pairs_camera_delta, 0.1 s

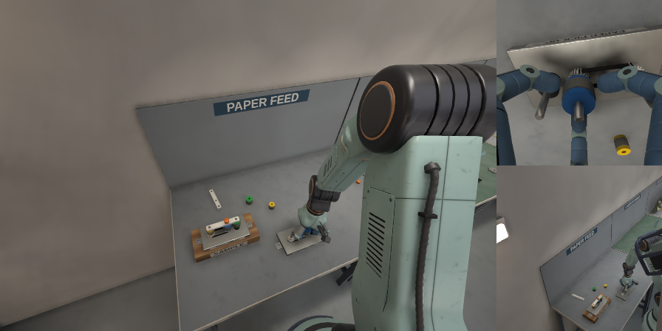R 220 252 715, 0 74 67, -95 -21 23, 41, tips 0 -29 132, 25 14 132, -25 14 132. Base. Camera 1571, 0 -74 -67

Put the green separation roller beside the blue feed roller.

position x=-1 y=-16 z=-14 grip=+2 thumb thumb_x=+0 thumb_y=-1 thumb_z=+0 index index_x=+1 index_y=+1 index_z=+0 middle middle_x=-1 middle_y=+1 middle_z=+0 | base forward=+0 left=+0 turn_left=+0.0
